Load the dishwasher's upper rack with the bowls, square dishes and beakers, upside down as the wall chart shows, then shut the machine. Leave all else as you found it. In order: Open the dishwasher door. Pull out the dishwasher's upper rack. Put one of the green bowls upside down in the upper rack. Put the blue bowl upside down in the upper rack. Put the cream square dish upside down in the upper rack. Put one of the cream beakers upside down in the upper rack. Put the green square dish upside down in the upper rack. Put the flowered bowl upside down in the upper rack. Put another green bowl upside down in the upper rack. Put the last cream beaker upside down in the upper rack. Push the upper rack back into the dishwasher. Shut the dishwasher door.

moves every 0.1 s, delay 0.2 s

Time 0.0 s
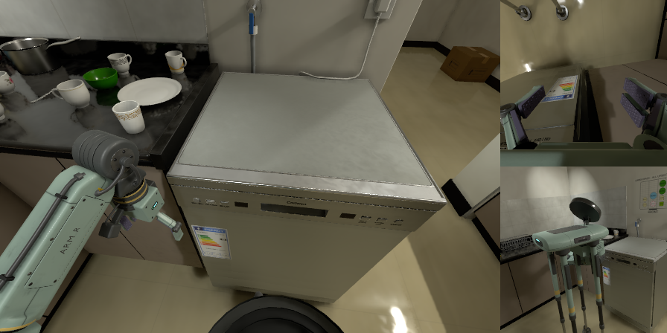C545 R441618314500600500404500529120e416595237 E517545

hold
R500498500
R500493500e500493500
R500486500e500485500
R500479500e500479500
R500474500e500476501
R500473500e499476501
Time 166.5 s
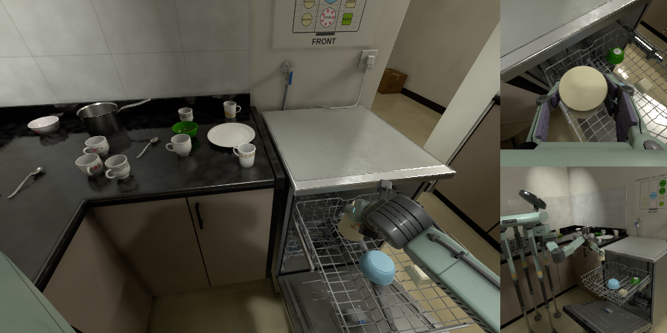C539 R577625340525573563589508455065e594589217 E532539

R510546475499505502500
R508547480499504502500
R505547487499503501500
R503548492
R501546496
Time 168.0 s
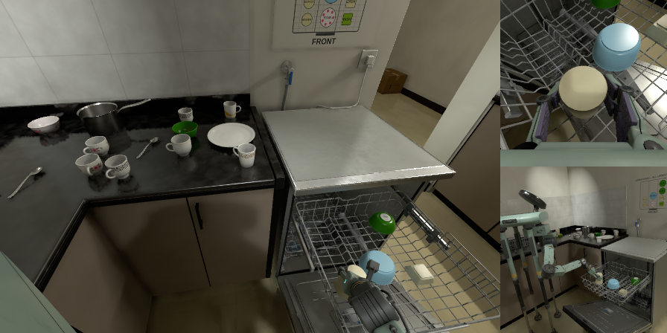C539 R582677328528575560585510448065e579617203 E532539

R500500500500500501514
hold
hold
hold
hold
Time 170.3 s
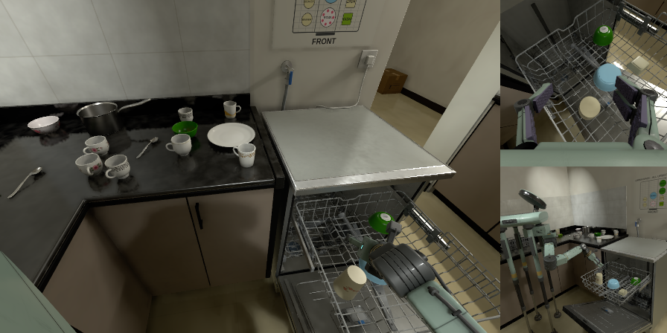C539 R584633338529573562586509450100e591594211 E532539

R502460539504496496500
R501459541504496496500
R500460540503497496500
R500460541504497496500
R499461541504496496500
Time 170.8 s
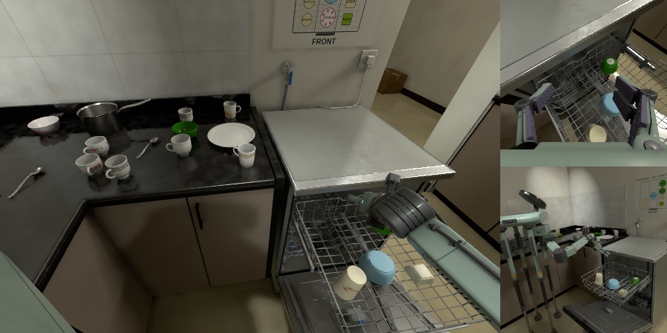C539 R585611359529568568590505456100e597583231 E532539

R498460542504496496500
R496461541504497496500
R494461541504497496500
R494465537504497496500
R495468533504497497500
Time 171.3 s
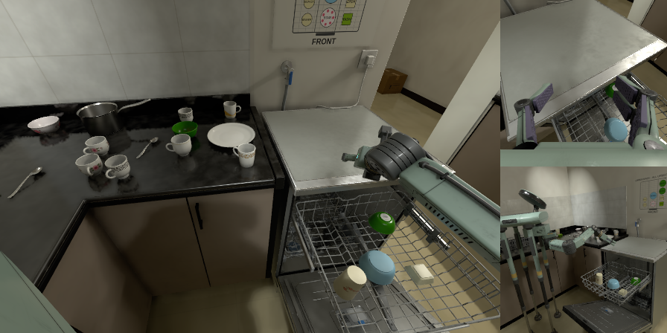C539 R583593378529562573592502461100e598572251 E532539

R496477524503498498500
R497486515502499498500
R499493507
R500498502
hold
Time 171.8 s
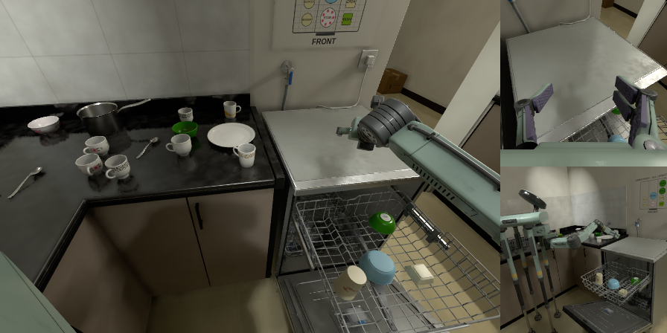C539 R582582390529558576593500465100e596567261 E532539

hold
hold
B500500501
B501500506
B502501516
B502501529
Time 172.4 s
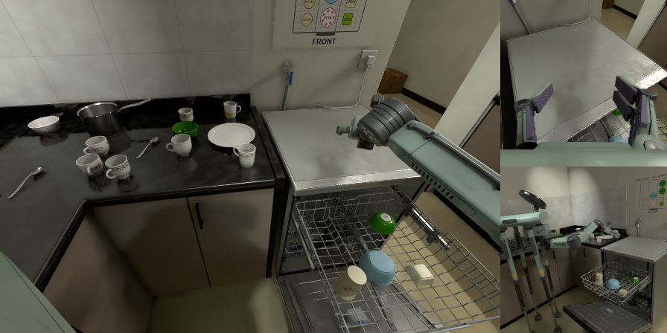C539 R582582390529557577593500465100e596568260 E532539

B503502540
B504502550
B504503559
B504503567
B505503572
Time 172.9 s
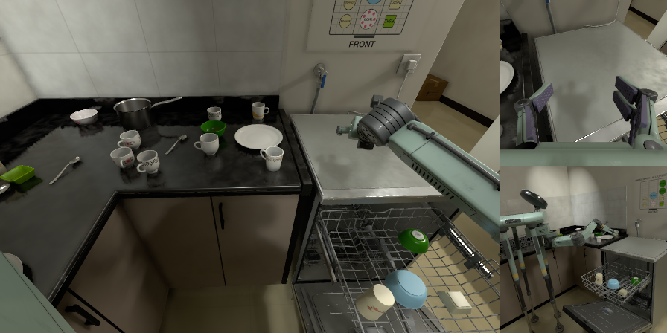C539 R581582390529558576594500465100e597567258 E532539

B506503576
B506503578
B506503578
B505503574
B505503569
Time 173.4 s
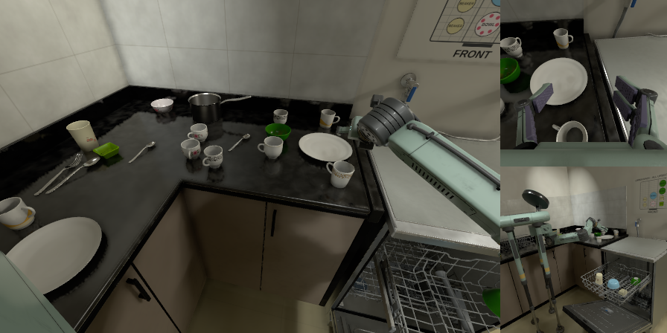C539 R581582390529558576593500465100e596567261 E532539

B504503563
B504503556
B503502548
B503501535
B502501525
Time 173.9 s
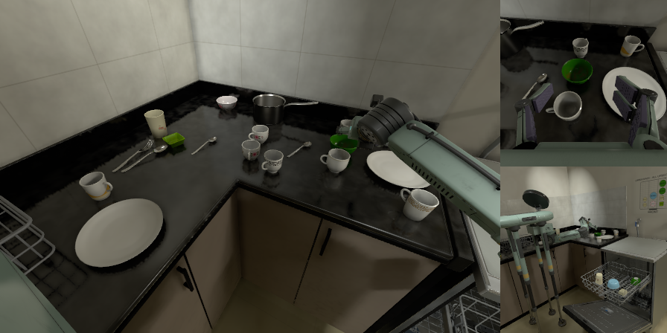C539 R582582390529558576593500464100e597567259 E532539

B501500513
B500500507
B501500511
B502500523
B503499535
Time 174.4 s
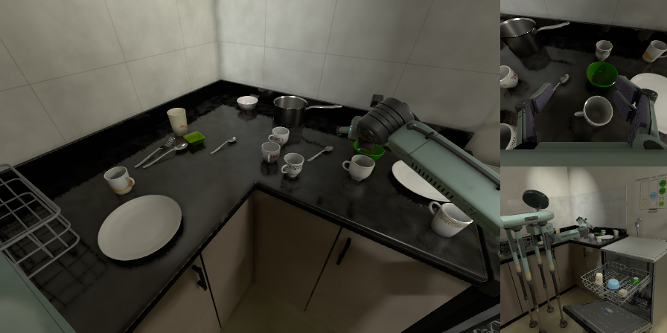C539 R582582390529557576593500464100e595568261 E532539

B504499547
B505499556
B506499564
B506499570
B506499574
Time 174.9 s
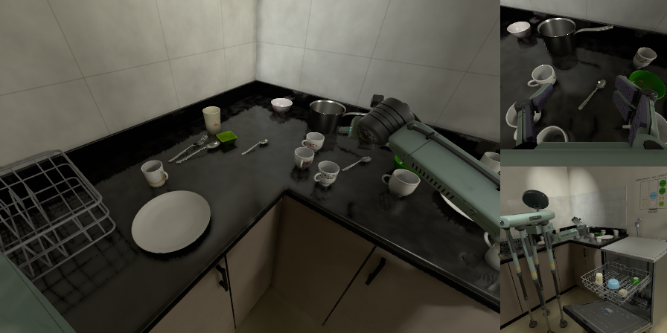C539 R582582390529557576594500465100e596567261 E532539

B506499577
B506499576
R500500500 B506499574
B506499571
B506499565
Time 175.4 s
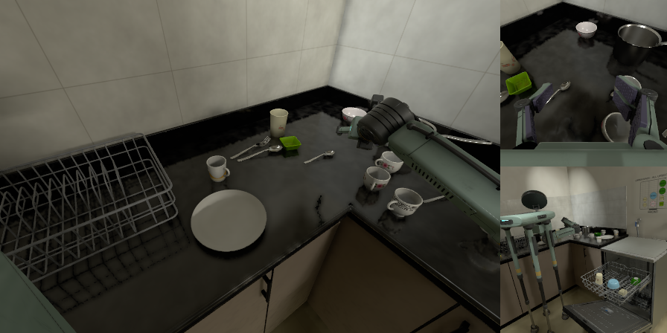C539 R581582390529558576593500464100e596567261 E532539

B505499558
B504499550
B503500539
B502500527
B501500515
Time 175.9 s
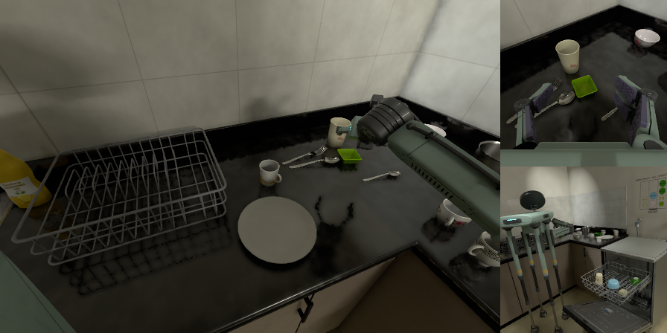C539 R581582390529558576593500464100e596567260 E532539

hold
hold
hold
hold
hold
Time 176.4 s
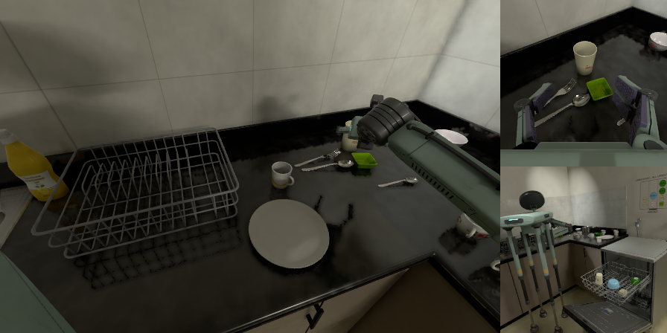C539 R582582390529557576593500464100e596567261 E532539

R500503501500504500487
R500506503500509500500
R500510506500515500500
R500513507500521499500
R500516508501526499500
R500517509501530499500
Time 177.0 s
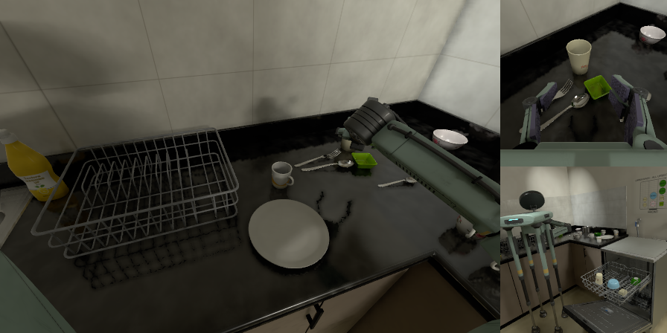C539 R582586392544557569584500446087e593566269 E532539

R500518509501531499500
R499518509500531499500
R499518508500530499500
R498518509500530499500
R498517508500528499500
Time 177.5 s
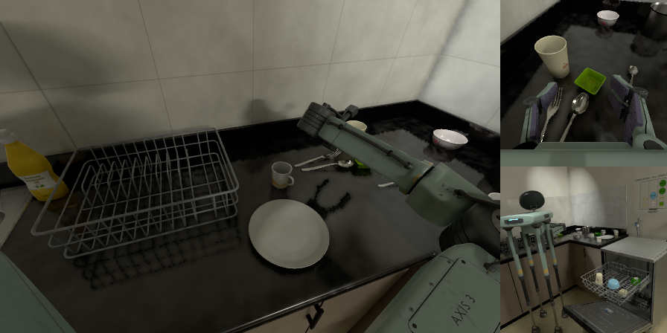C539 R582595397575556536544500410087e580567296 E532539

R498516507501525499500
R499512505501519499500
R499507503500512499500
R499503501500506500500
hold
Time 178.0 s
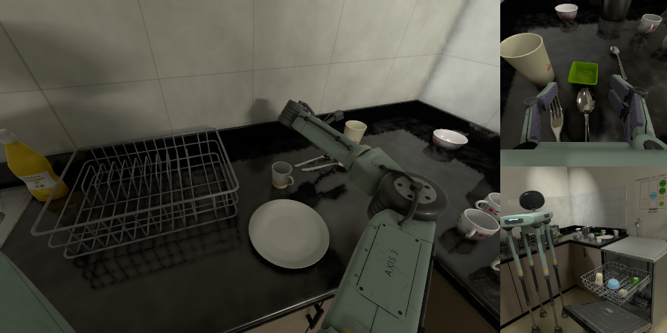C539 R581602400584555505506500400087e564571313 E532539

hold
hold
hold
R501500500
hold
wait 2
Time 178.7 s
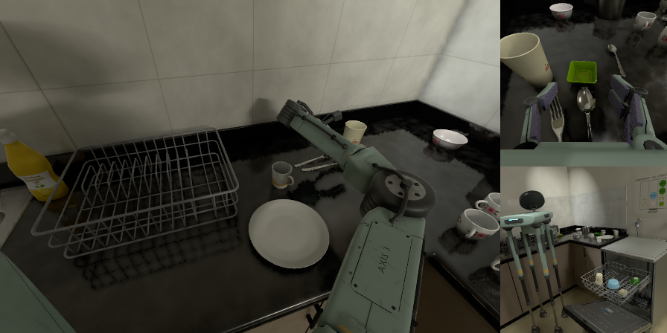C539 R581602400584555504504500400087e563572314 E532539

R504504501500501500500
R509509502500502499500
R515514503500503499500e497503503
R520516503500504500500
R523515503500503501500
R523513502500502500500
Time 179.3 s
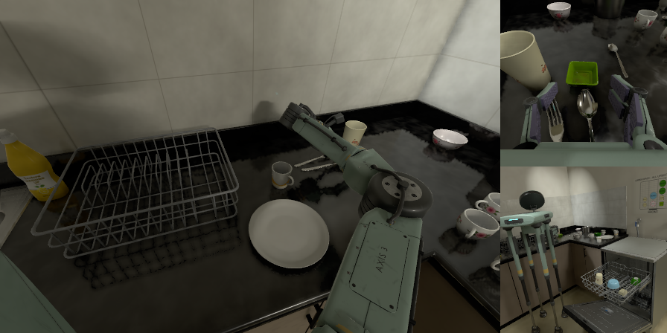C539 R586606401584554501501500400087e562573315 E532539

R518508501
R514504500500500500477
R508501500
R504500500
hold
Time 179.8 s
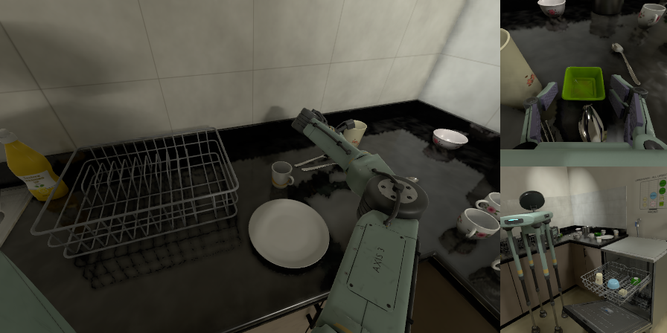C539 R596611401584554498498500400083e563575314 E532539

R501500500
hold
hold
R500500500500500500496
hold
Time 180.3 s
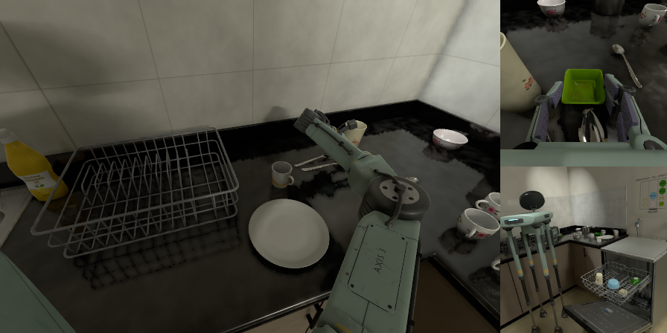C539 R596611401584554498498500400067e563575314 E532539

R500499500
R500498500
R500492500
R500485500
R500478500
R500475500
R500479500
R500485500
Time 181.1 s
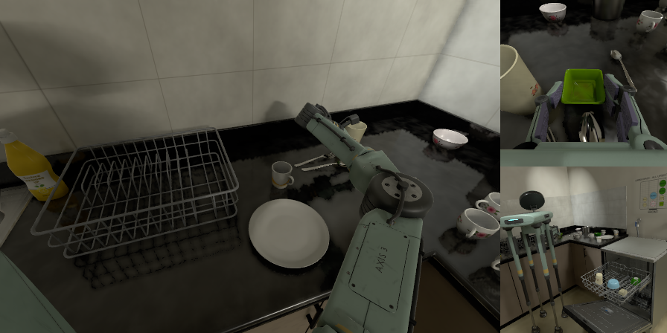C539 R596603402584555498498500400067e563571314 E532539

R500493500
hold
hold
R498498499500497500500
R497496498500493500500
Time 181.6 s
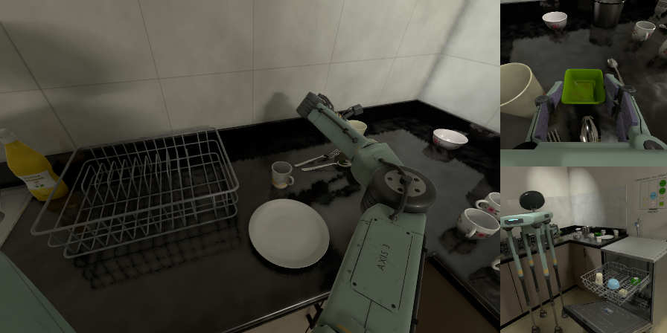C539 R596599401584554498498500400067e563569314 E532539

R496493496500487500500
R494491494500482500500e529490472
R492489492500477500500
R490488491500474501500
R489487491500473501500
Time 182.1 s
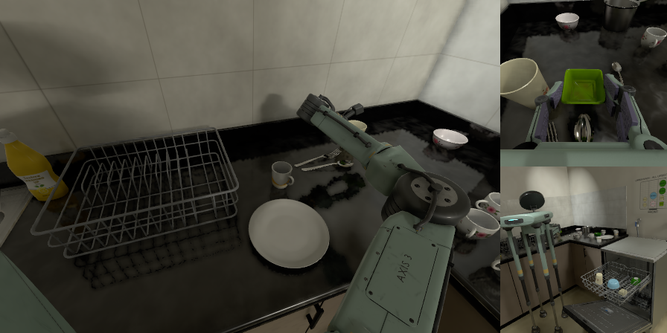C539 R594596400583554516519500402067e575566302 E532539

R489487491500472500500
R489487491500472500500
R489487491500472501500
R489487491499472501500e519498455
R489487491500472500500
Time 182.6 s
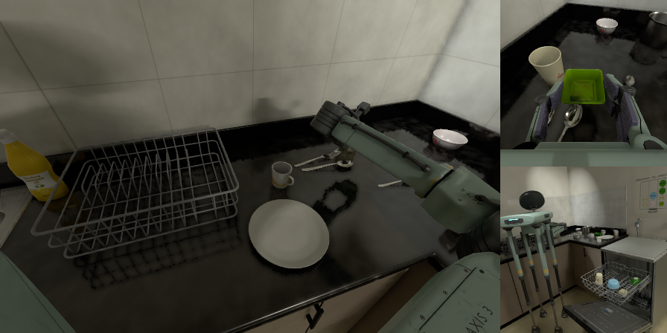C539 R587588394562554557568500427067e590565279 E532539

R490487492500475500500
R492490493500479500500
R494493495500484500500
R497495497500490500500
R498498499500495501500
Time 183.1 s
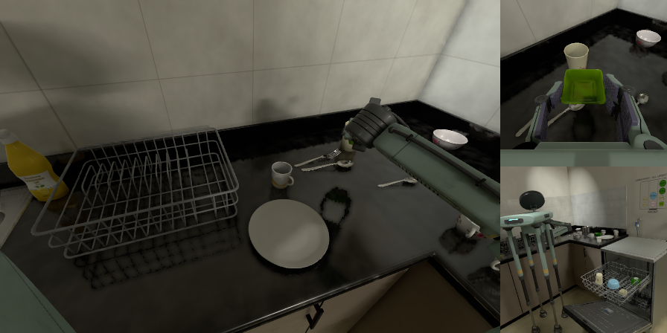C539 R583583390535554576591499458067e595566261 E532539

hold
hold
hold
B500500497
B499500489
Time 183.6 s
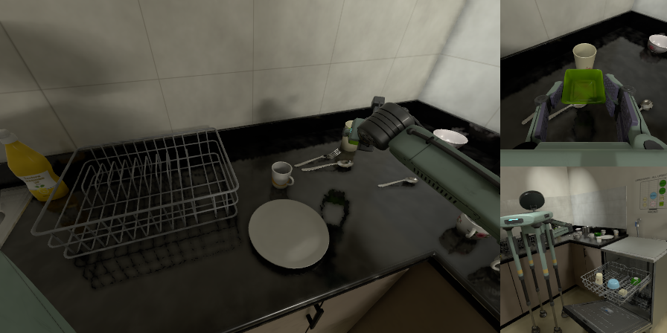C539 R582582390530555578593500464067e596566259 E532539

B498500478
R501499499 B497501466
B497501454
B496501445
B496501437
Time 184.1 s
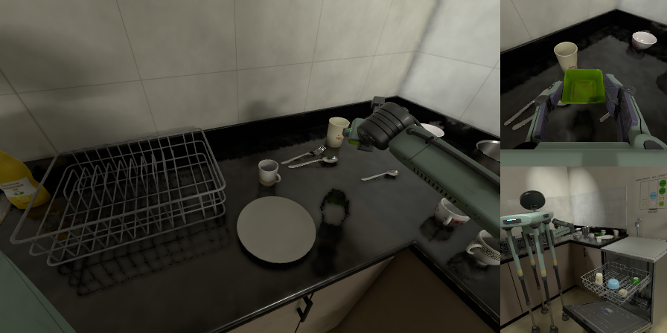C539 R582582390530555578593500464067e595566262 E532539

B495501430
B495501426
B495501423
B495502423
B494502424
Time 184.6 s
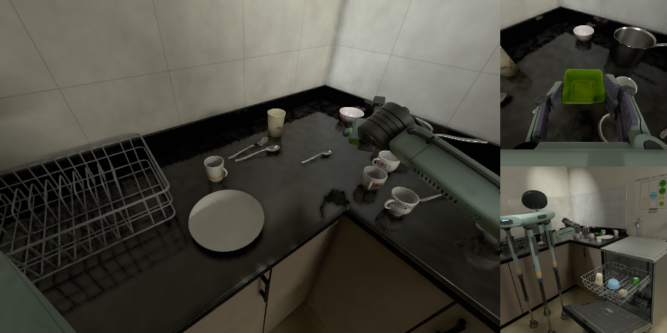C539 R582582390530555578593500464067e596566259 E532539

B495501428
B495501433
R500500500500500499500 B496501439
B496501449
B497501457
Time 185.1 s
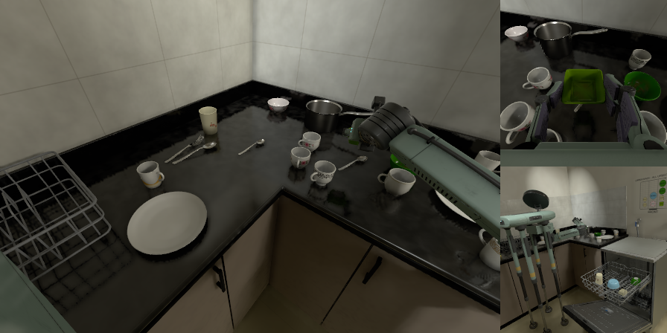C539 R582582390529555579594500465067e596567259 E532539

B498501468
B499500480
B499500491
B499500493
B499499485
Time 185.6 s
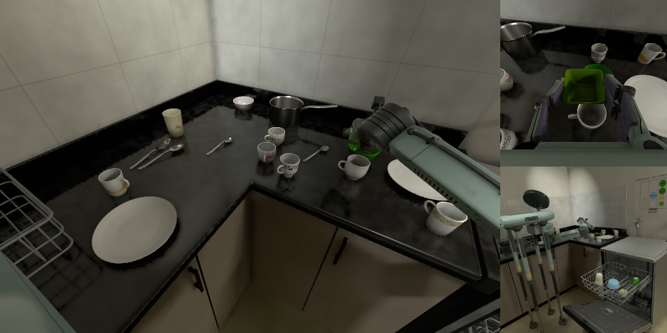C539 R582582390530554578594500465067e596566259 E532539

B499499471
B498499459
R501500500 B497498450
B496498441
B495498434
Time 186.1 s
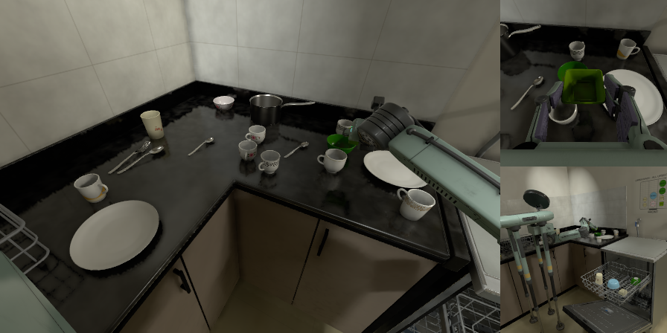C539 R582582390530554578593500465067e596566259 E532539

B495498429
B495498426
B495498423
B495497422
B496497424
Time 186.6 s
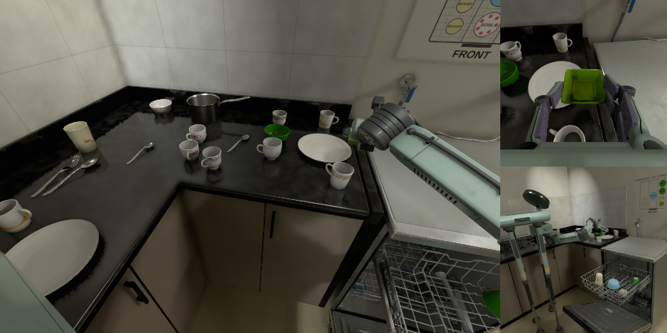C539 R582582390530554578594500465067e596566259 E532539

B496498430
B496498435
B496498442
B497498450
B497499460
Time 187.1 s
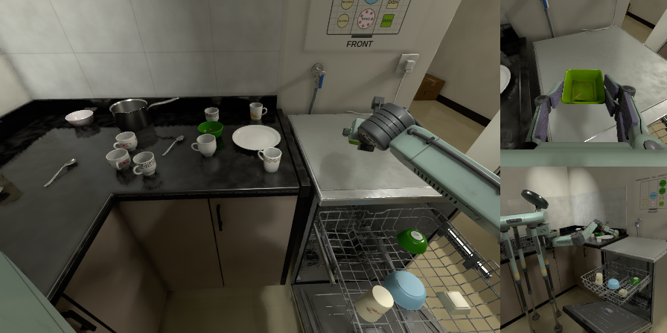C539 R582582390530554579594500465067e596566259 E532539

B498499473
B499500484
hold
hold
hold
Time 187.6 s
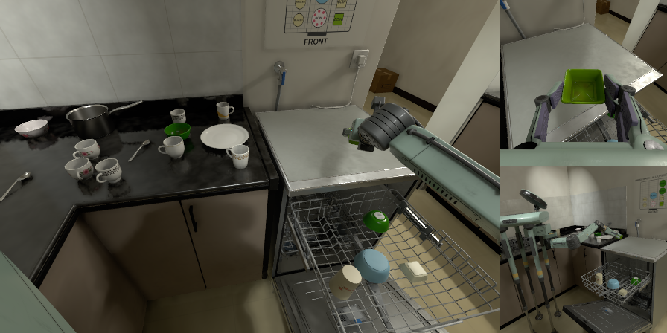C539 R582582390530554578594500465067e596566259 E532539

hold
hold
R498501501502502504500
R496503501505505509500
R494506502510508516500
R492508502513511523500
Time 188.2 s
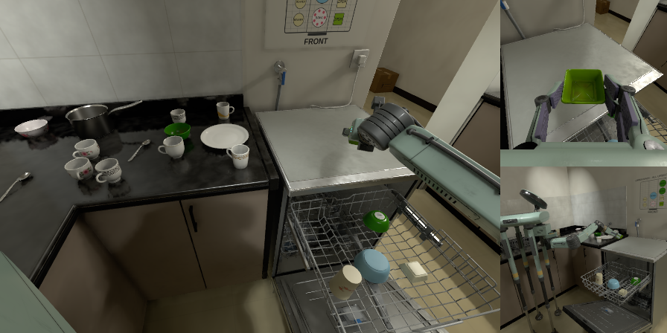C539 R582582390529554579593504463067e596569259 E532539

R490509503516514529500
R488510503518515533500
R487511504518514535500
R487511504517513536500
R487511503516512537500
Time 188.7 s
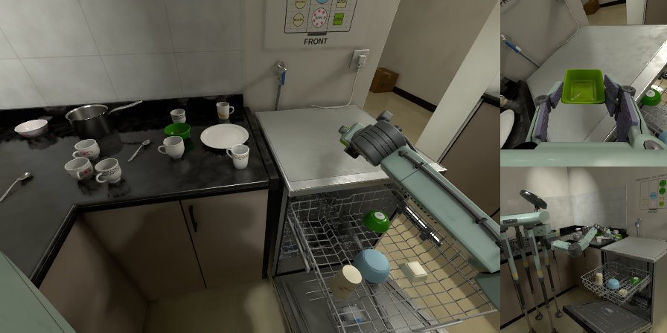C539 R577587391524545586568556452067e595593261 E532539

R488511503516511537500
R488509503515510537500
R488508504515509538500
R488506503514508539500e472547505
R488504503513507539500
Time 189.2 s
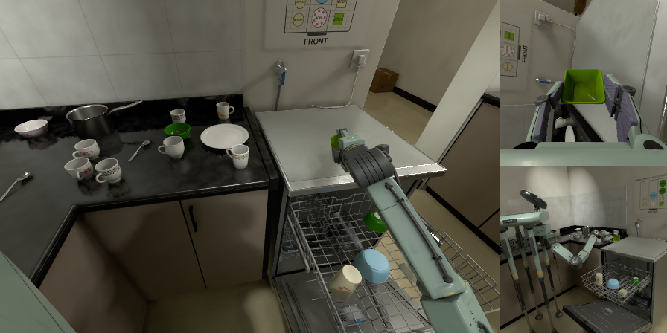C539 R569592393515531594497595469067e584622264 E532539

R488502503512505540500
R488503503511504540500
R488504503510503541500
R488507503509502541500
R489511503509501540500
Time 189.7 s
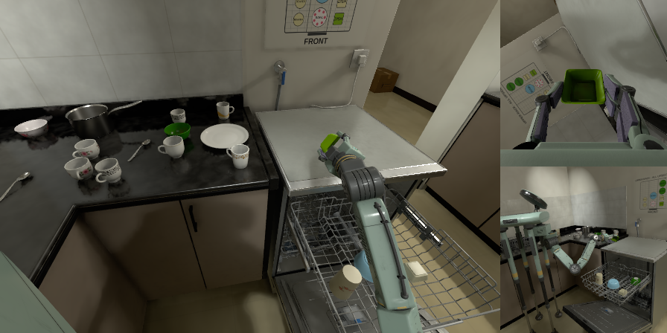C539 R564594394507519598436576489067e568642267 E532539

R488516503508501540500
R490521503507500536500
R492523502505499530500
R494524501504499521500
R496525501502499513500
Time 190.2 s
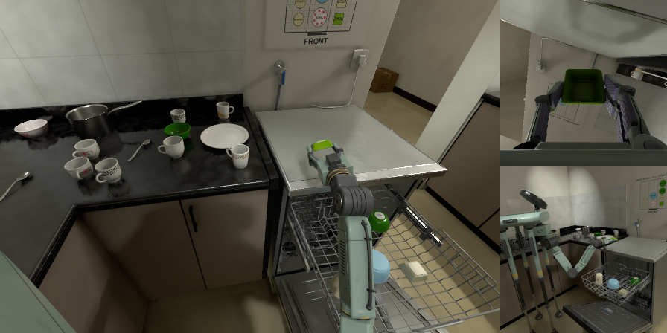C539 R558602396498507600402517497067e549656265 E532539

R498524500501499506500
R499520500e491505491
R500514500
R501509500
R500505500
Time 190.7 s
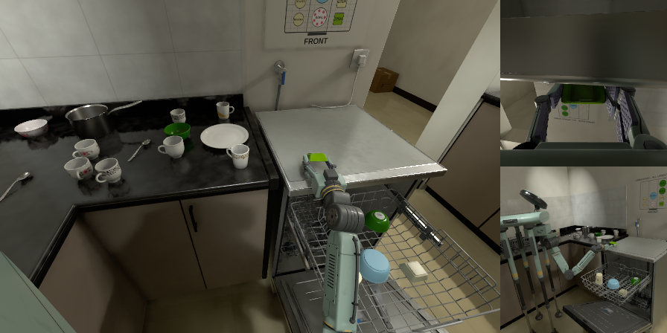C539 R556614396496503600400500496067e541661261 E532539

hold
hold
hold
R500499500500500500520
hold
hold
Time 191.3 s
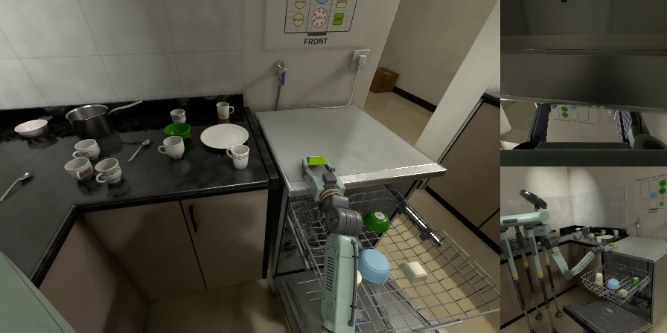C539 R556616396496503600400500496067e540661261 E532539

hold
hold
hold
hold
hold
